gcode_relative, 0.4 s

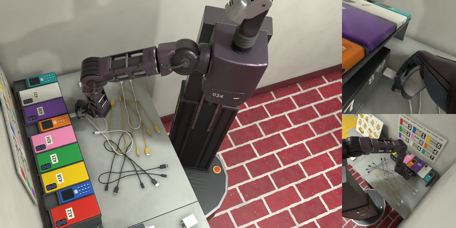R 37 -564 17, 21 -36 -91, -87 -50 0, 0, tips 14 30 90, 16 42 91, 5 37 59, -9 34 52, -17 33 47. Base. Camera 863 -229 1450, -53 4 -84, -12 99 12

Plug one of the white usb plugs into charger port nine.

G91 G1 X5.2 Y-6.3 Z2.7
M100 (middle) 0.1 0.1 -3.0
M100 (ring) 0.2 0.2 -2.3
M100 (little) -0.3 0.0 -2.5
